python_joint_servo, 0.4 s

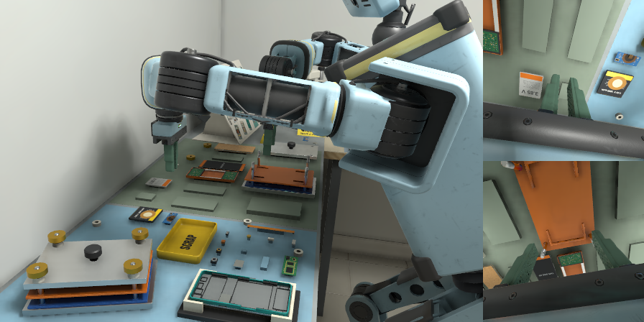R joints 133 24 -98 115 -84 82 -107, 422 -55 878, 3 0 -100, -30 95 0, 82. L joints 131 27 -106 81 -79 80 -112, 595 159 850, 0 0 -100, -29 96 0, 14. Torso joints 335. Base. Camera -13 914 1221, 44 -83 -35, -87 -48 3
right.servo_j([2.322, 0.419, -1.716, 2.013, -1.464, 1.434, -1.876])
right.gripper.move(0.082)
left.servo_j([2.292, 0.473, -1.857, 1.406, -1.386, 1.388, -1.951])
left.gripper.move(0.014)
torso.move(0.335)
base.move(0.000, 0.000, 0.000)

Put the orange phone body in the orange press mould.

right.servo_j([2.238, 0.282, -1.740, 1.610, -1.475, 1.427, -2.150])
left.servo_j([2.284, 0.472, -1.860, 1.402, -1.388, 1.382, -1.953])
torso.move(0.338)
